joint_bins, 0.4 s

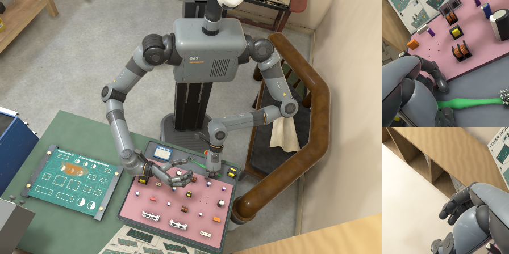R joints 8 44 -8 101 142 -51 -1, 526 -125 231, -26 96 12, 96 24 18, 36, tips 17 21 124, 26 72 125, 6 73 125, -15 73 121. L joints 37 39 -77 116 7 -77 82, 465 -1 7, 0 0 -100, -99 14 0, 14, tips 17 -25 108, 26 -67 109, 6 -44 75, -13 -40 67. Torso joints 656. Base. Camera 863 -225 1164, -48 13 -87, 11 99 8

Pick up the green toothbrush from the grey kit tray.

128 128 128 128 128 128 128 95 128 128 128 128 128 128 128 128 128 128 128 128 123 140 131 136 128 133 126 36 128 128 128 128 128 128 128 128 128 128 128 128 128 128 128 128
